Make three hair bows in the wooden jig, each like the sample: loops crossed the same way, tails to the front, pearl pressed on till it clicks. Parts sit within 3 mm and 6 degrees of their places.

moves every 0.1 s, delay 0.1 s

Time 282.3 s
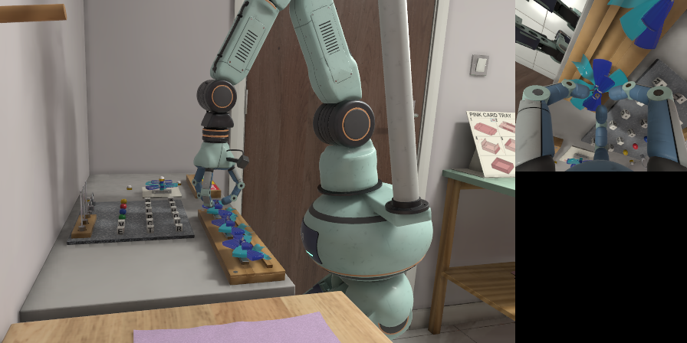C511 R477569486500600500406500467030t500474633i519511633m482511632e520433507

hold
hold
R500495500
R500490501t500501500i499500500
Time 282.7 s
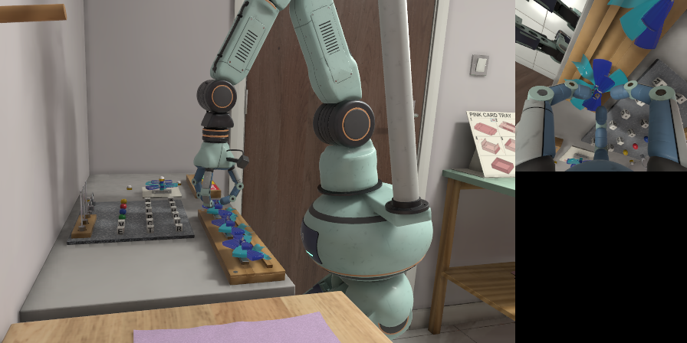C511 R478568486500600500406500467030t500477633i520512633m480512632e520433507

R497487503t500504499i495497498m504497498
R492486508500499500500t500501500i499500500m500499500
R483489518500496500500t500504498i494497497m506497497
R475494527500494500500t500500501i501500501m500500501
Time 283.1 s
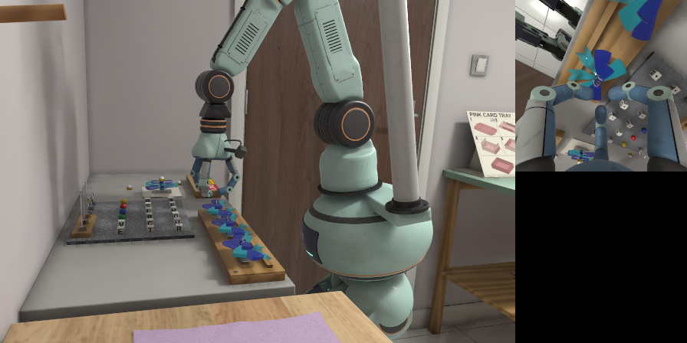C511 R475563489500600500406500466025t500479632i518510632m482510632e524431509

R466498537501490500500
R460499543501487501500m498501502
R457500546501485501500t500499500
R457500546501484500500
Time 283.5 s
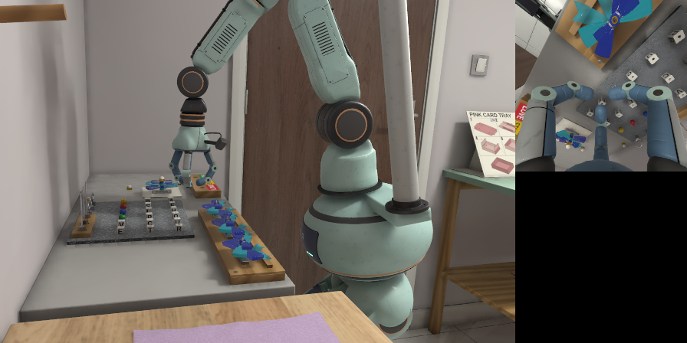C511 R459562504500600499413500451025t500479633i518510633m483510632e518433511

R456500547501482500500
R456500547501481501500
R457500547501481501500
R456501547501480501500
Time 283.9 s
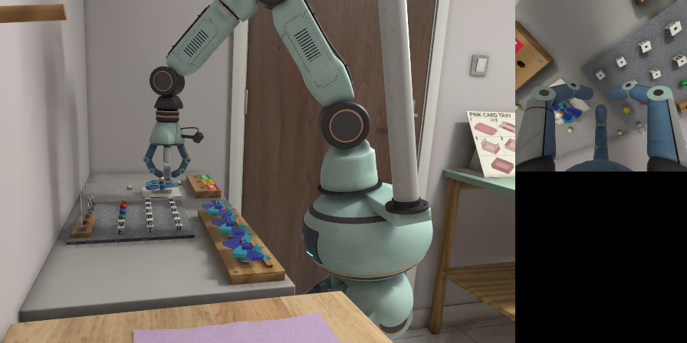C511 R440562524500600499429500430026t500479633i518510633m482510633e506439516

R458501545501481501500
R460500543501483500500
R465500537501486500500
R469501533501488501500
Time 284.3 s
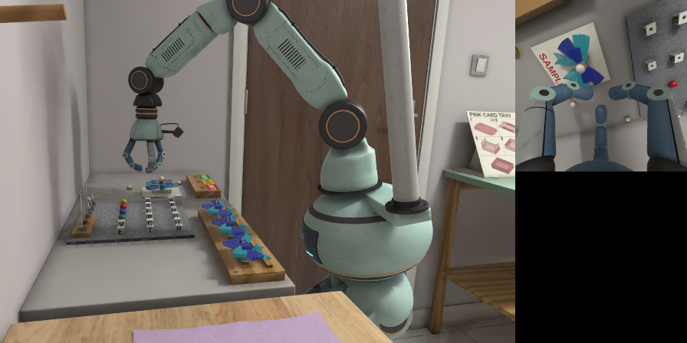C511 R422562542501600500450500413026t500479633i518510633m482510633e493449524

R474501527501490501500
R477503524500492501500
R482508519500494501500
R485513516501495501500
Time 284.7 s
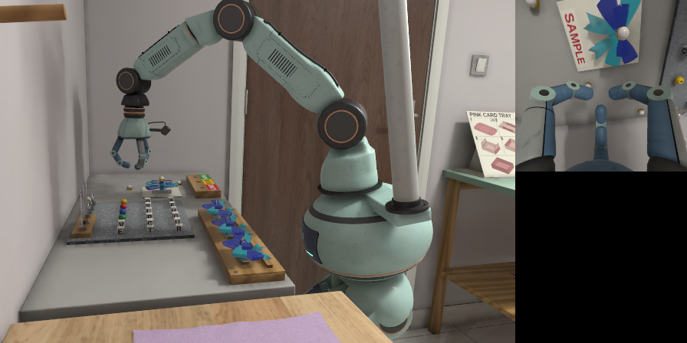C511 R411563554500600499463500407026t500479633i518510633m482510633e485458530

R488518513501495500500
R490522510500495500500
R494524506500496501500
R497521503500497501500
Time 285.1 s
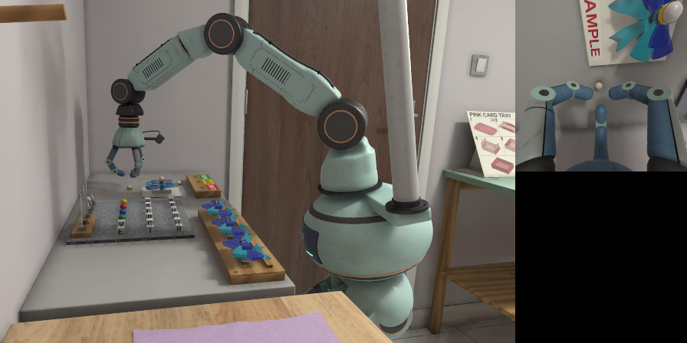C511 R406571559501600500470500405026t500479633i518510633m482510633e479467534

R499515501
R500509500
hold
R500501500
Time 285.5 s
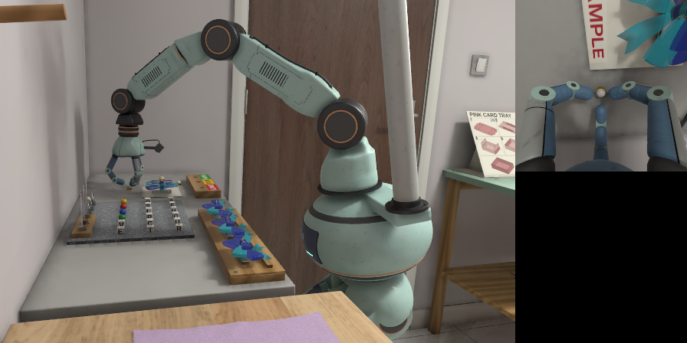C511 R405577559500600500472500404026t500479633i518510633m482510633e477470535

hold
R500501500
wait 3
R500504500
R500509500
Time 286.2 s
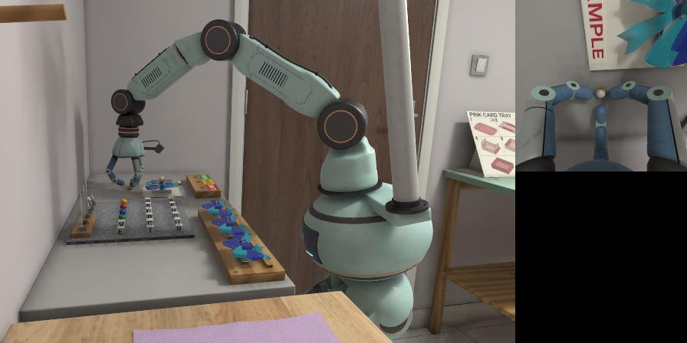C511 R405577559500600500472500404026t500479633i518510633m482510633e477471535

R500510500
R500508500
hold
hold
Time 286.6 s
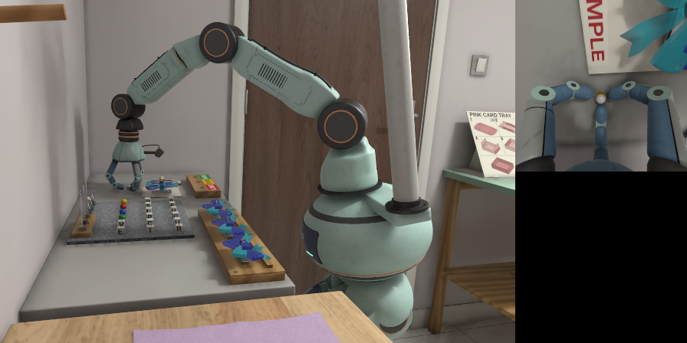C511 R405581559500600500472500404026t500479633i518510632m482510633e476472535

Rt500505500i496498500m504498500
hold
Rt500505500i496498500m504498500
Rt500504500i496498500m504497500
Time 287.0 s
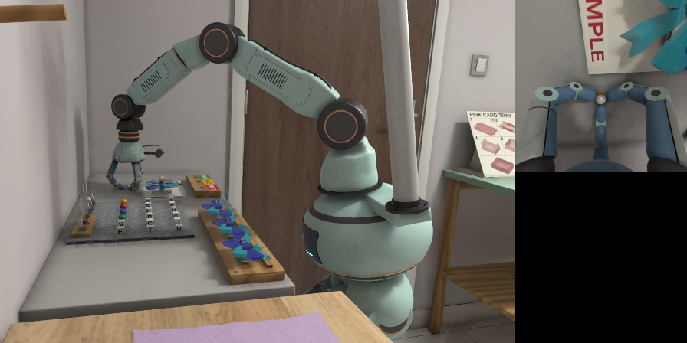C511 R405581559500600500472500404019t500483632i515509632m485509633e476472535

Rt500504500i496498500m504497500
Ri496498500m504498500
Rt500499499i499500499m501500499
Rt500499499i499500499m501500499
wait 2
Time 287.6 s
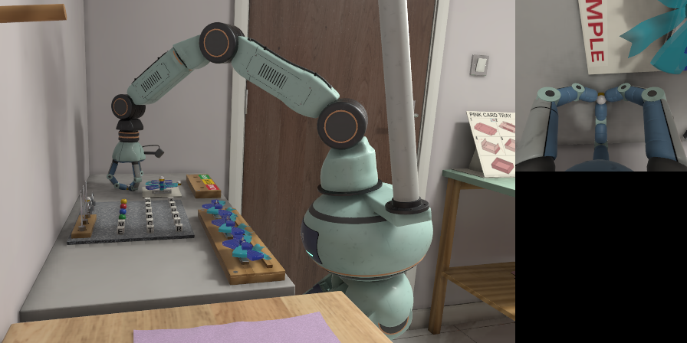C511 R405581559500600500472500404014t500485632i513507632m488507632e476472535

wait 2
R500500500i500499500
R500498500
R500494500
R500489500
R501480499
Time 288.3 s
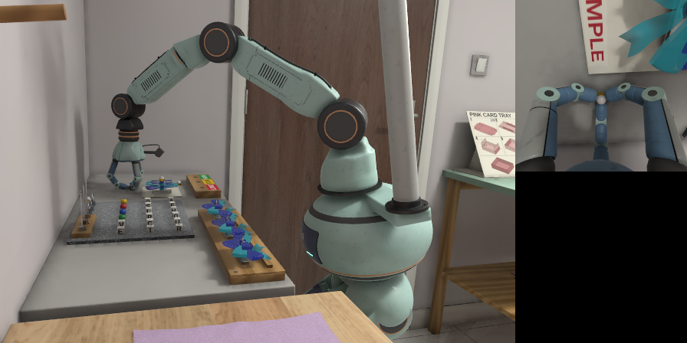C511 R405580559500600500472500404014t500485632i513507632m488507632e476472535

R502472497
R504469494i499500499
R505470491
R508475488
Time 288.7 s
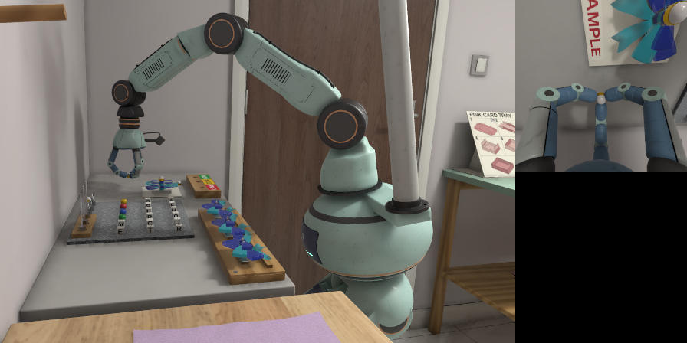C511 R406569558500600500472500404014t500485632i513507632m488507632e479466534

R510481485500499500500m500499499
R512488482
R514493478
R518497470500500499500
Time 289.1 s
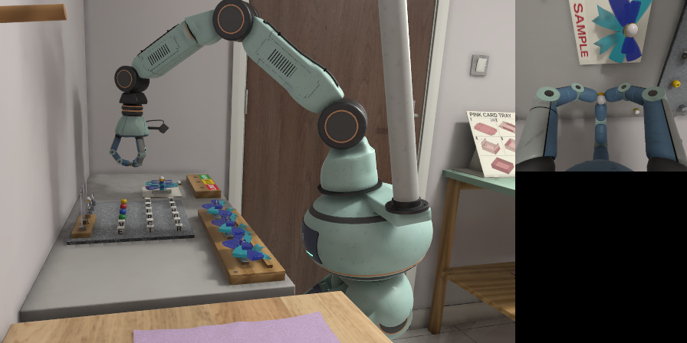C511 R411561552499600500472500404014t500485632i513507632m487507632e485458530

R523499463m501500500
R530500454
R534500448500499500500
R535500445
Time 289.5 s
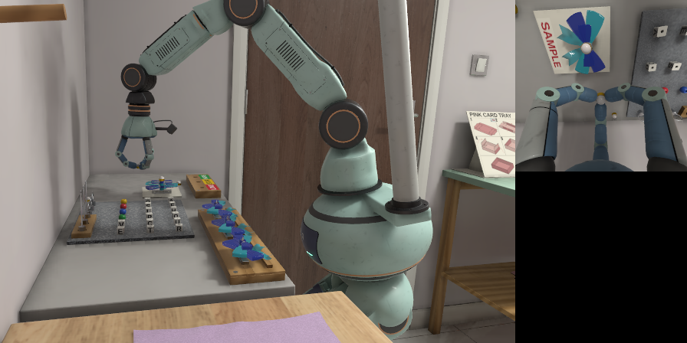C511 R421560536500600500472500404014t500485632i513507632m487507632e493449522

R535500445
R535500446499499499500
R535500446
R536500444
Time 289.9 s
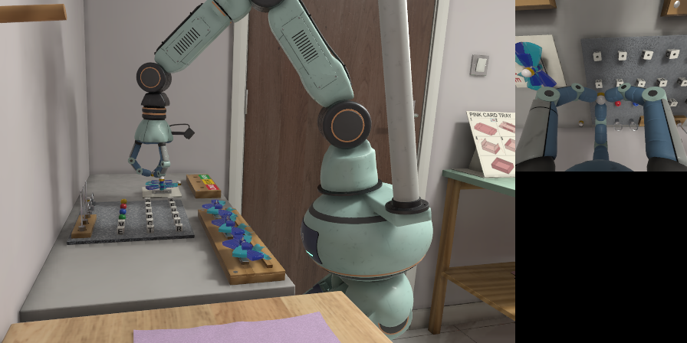C511 R437560513499600501474501404014t500485632i513507632m487507632e504441513

R536500445
R535501446499499499500
R535501444
R535500444
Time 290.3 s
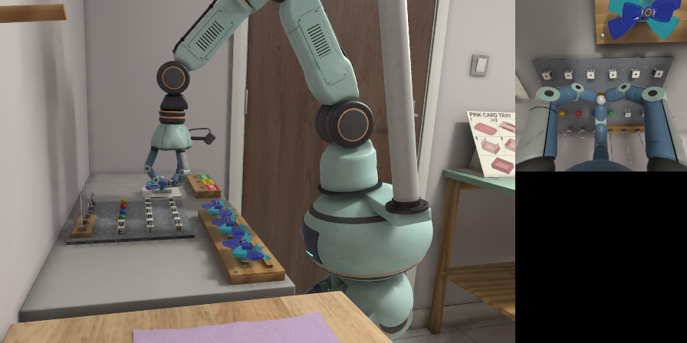C511 R453560490500600501475501403014t500485632i513507632m487507632e513436507

R536500444499499500500
R535500445
R535500445499499499500
R534500445
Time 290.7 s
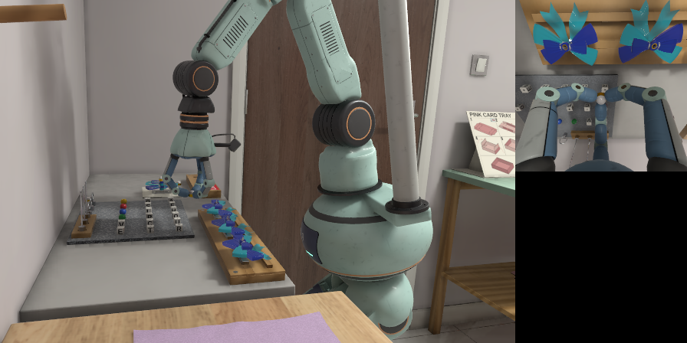C511 R469560467499600501476501403014t500485632i513507632m487507632e518434502

R534500445
R533500447
R530501453499499499500
R526501459
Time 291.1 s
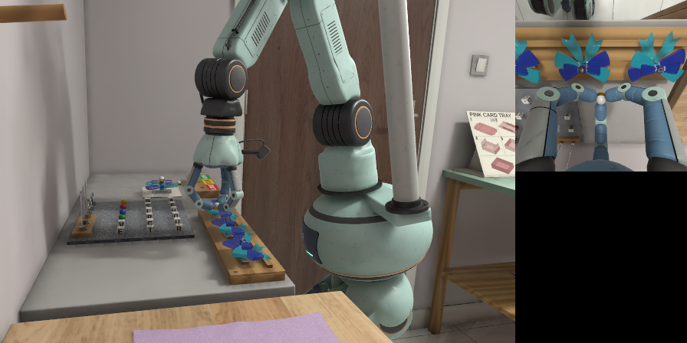C511 R485560444499600501476501403014t500485632i513507632m487507632e520435494

R521502465
R516505472
R512507480
R507508489
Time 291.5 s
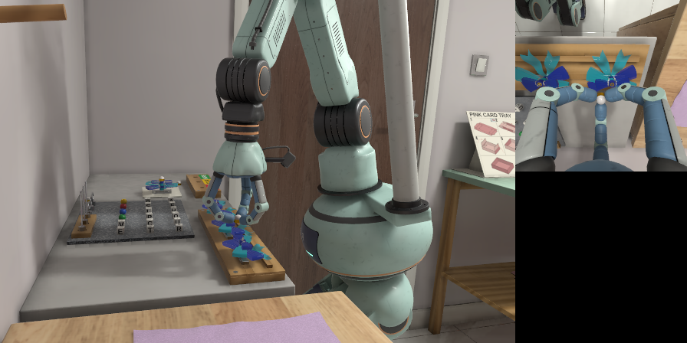C511 R495561429500600501477501403014t500485632i513507632m487507632e521437486

R502507496
R500504499
hold
hold
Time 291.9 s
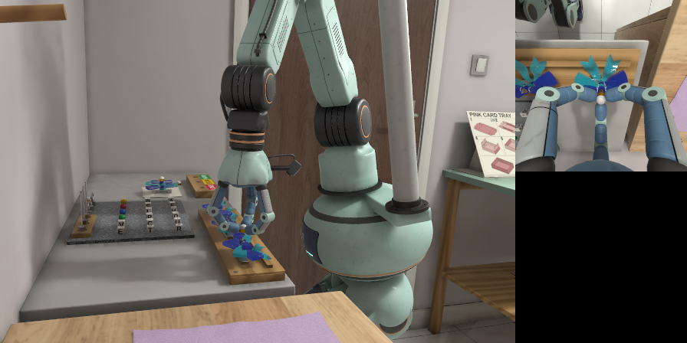C511 R497564426500600500477500403014t500485632i513507632m487507632e520439483

hold
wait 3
R500502500
R500505500
R500506500
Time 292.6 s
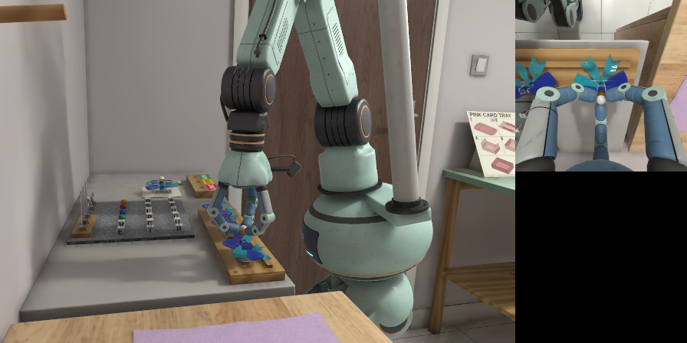C511 R497564426500600500477500403014t500485632i513507632m487507632e520439483

R500506500
R500505500
R500504500
hold
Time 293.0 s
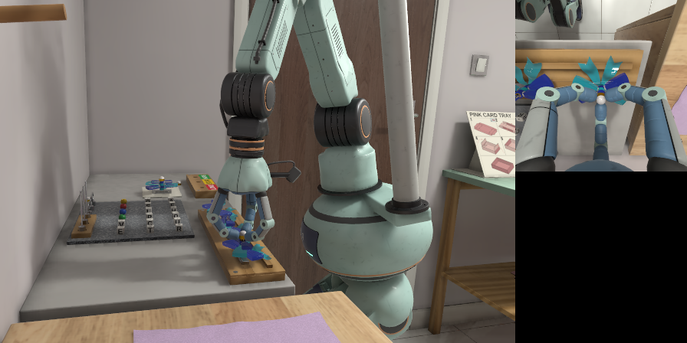C511 R497567426500600500477500403014t500485632i513507632m487507632e519440481

hold
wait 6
Ri499500500m501500500
Rt500498500i502501500m498501500
Rt500497500
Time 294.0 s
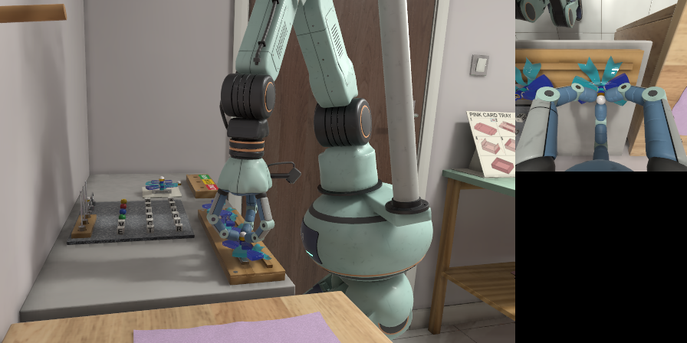C511 R497567426500600500477500403014t500485632i513507632m487507632e519440481

Ri502501500m498501500
Rm498501500
R500499500i501501500m498501500
R500495500
R500492499t500505501i496498501m504498501
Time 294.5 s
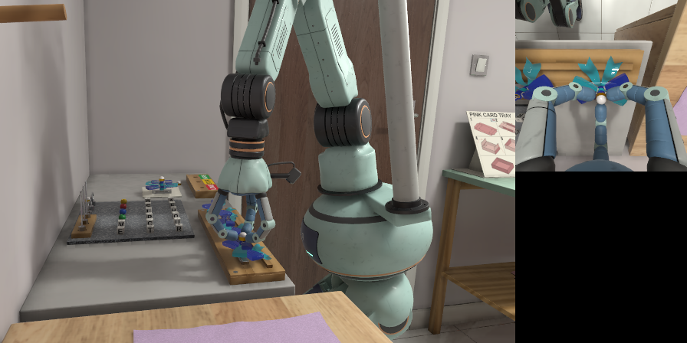C511 R497567426500600500477500403019t500482632i515508632m485508632e519440481

R500491499
R500493500m505498500
Rt500502498i496498497m504498497
Rt500508495i490494492m511494492
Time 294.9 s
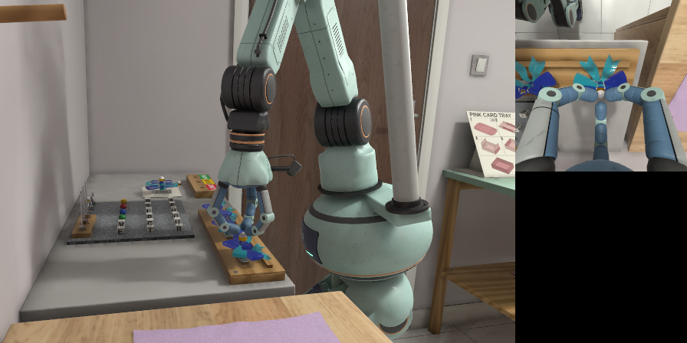C511 R497564426500600500477500403012t500487633i512507633m488507633e520439483

Rt500502498i496498497m504498497
Rt500508496i489494493m511494493
Rt500501503i499500504m501500504
hold
Rt500502502i498500503m502499502
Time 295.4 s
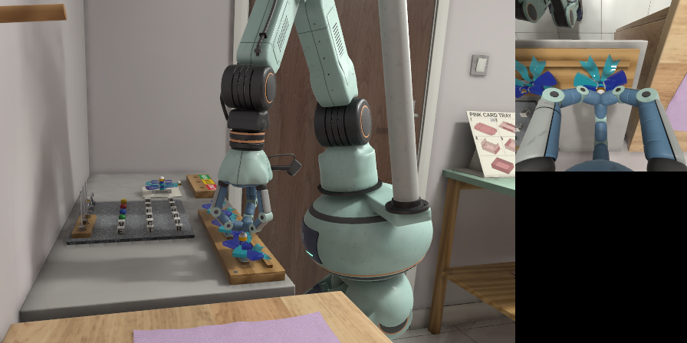C511 R497563426500600500477500403000t500491632i507503631m494503632e520439483

Rt500505500i496498500m503498500
Rt500503498i496498497m504498497
R500502500t500503498i496498497m505497497
R500504500t500504497i495497496
R500506500m505497497
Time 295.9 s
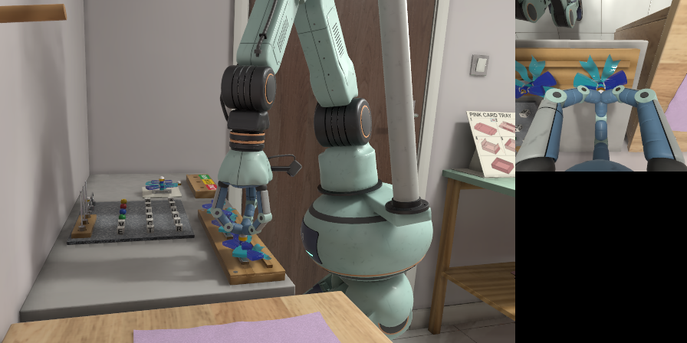C511 R497564426500600500477500403000t500492633i506504633m494504633e520439483

R500507500t500512492i485492488m515491487
R500508500t500519484i477487475m524486474
R500509500t500523479i473484467m528483466
R500510500m528484468
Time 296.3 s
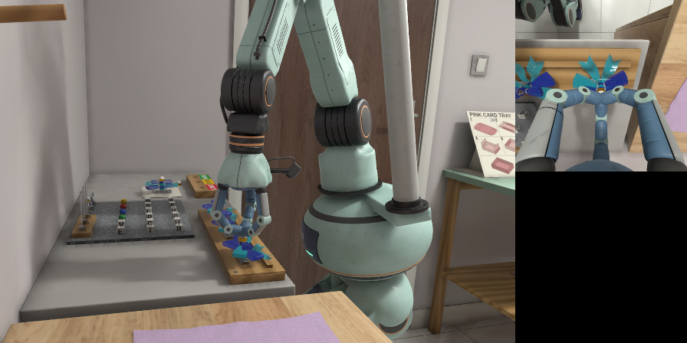C511 R497565426500600500477500403000t500494631i505503631m495503632e520439482

R501512500t500521481i473485469
R501514500
R501516500
hold
Rt500521482i473485470
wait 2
R501511500
R501506500m527484470
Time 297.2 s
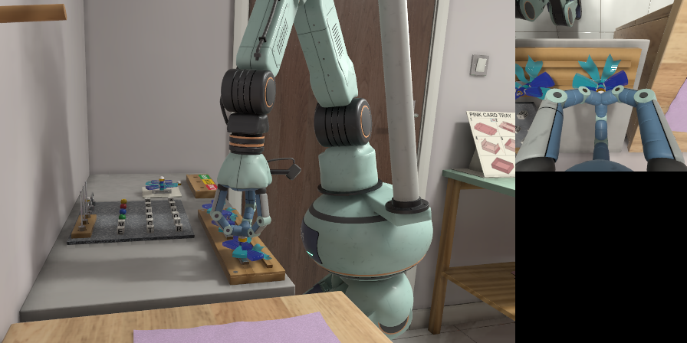C511 R497565426499600499477499403000t500494631i506503631m495503631e520439482

R501501500t500515488i479488480m521488479
R501498500t500503496i493496493m507496493
R500498500t500487502i510506501m490506501
Rt500486502i512507501m488507501
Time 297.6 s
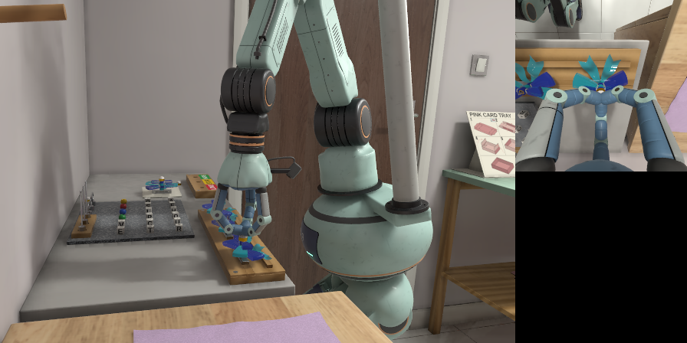C511 R497565426500600500477500403000t500494631i505503631m495503632e520439482

Ri511507502
Rt500495500
hold
hold
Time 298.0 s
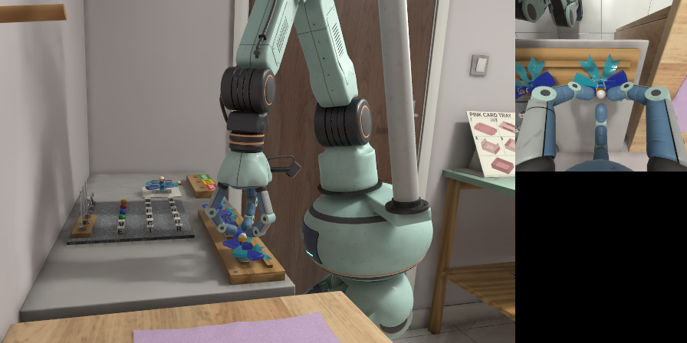C511 R497564426500600500477500403023t500480633i517509632m484509633e520439482

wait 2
R500503500
R500506500
R500507500
R500506500
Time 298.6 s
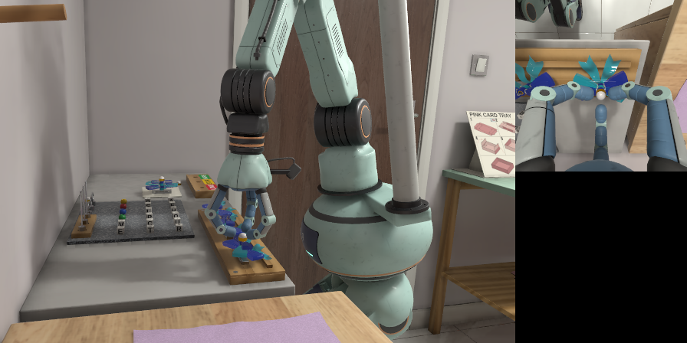C511 R497565426500600500477500403024t500480632i517510633m483510633e520440482

R500504500
hold
hold
hold
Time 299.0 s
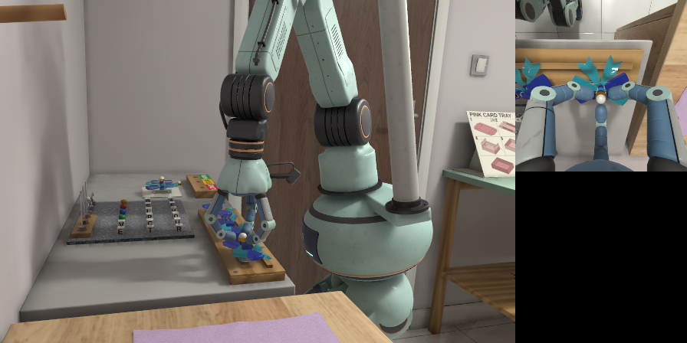C511 R497567426500600500477500403024t500480632i517510632m483510633e519440481

hold
Rt500502500i498499499m502499499
hold
R501501500t500505500i496498500m504498500
Rt500505500m504498500
R500500500i496498500
Rt500504500i496498500m504498500
Rt500499500i496498500m504497500
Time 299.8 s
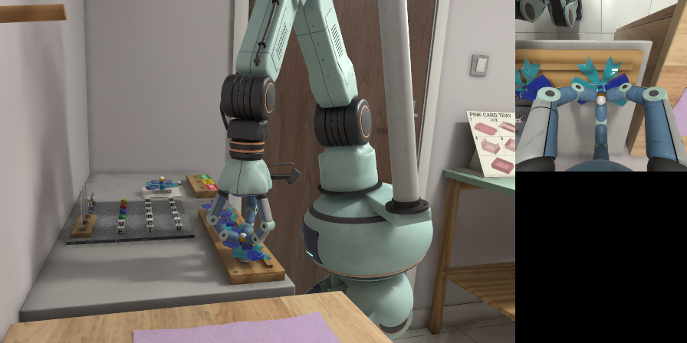C511 R497567426500600500477500403015t500485632i514508632m487508632e519440481

Rt500500499i499500500m501499500
Ri499499498m501499498
Rt500502499
Ri499499499
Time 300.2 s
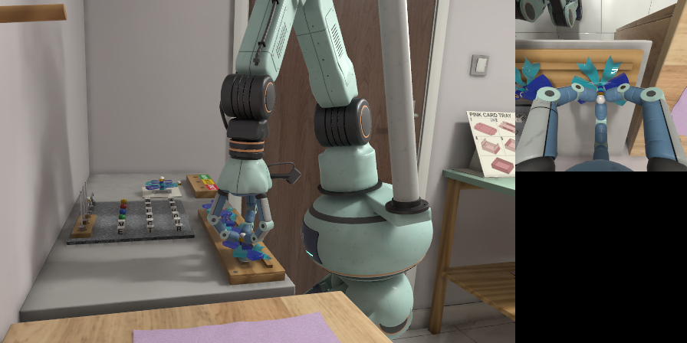C511 R497567426500600500477500403013t500485632i512507633m488507633e519440481

R500499500
hold
R500498500
hold
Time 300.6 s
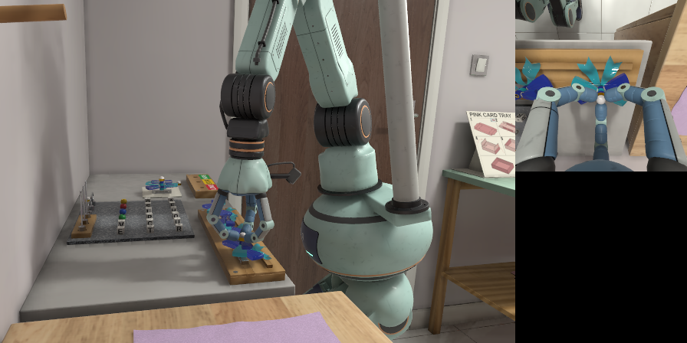C511 R497567426500600500477500403013t500486632i512507632m488507632e519440481

hold
hold
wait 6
R500501500
R500502500
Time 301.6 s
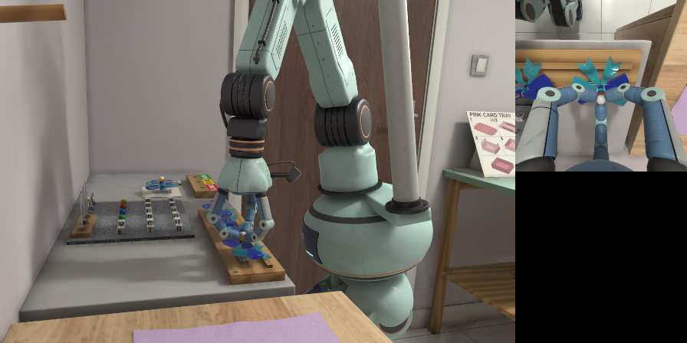C511 R497567426500600500477500403013t500486632i512507632m488507632e519440481

Rm501500500
Rt500501500i499500500
Rt500499500i501501500m499500500
Rt500496500i503502500m497501500
Rt500495500i504502500m496502500
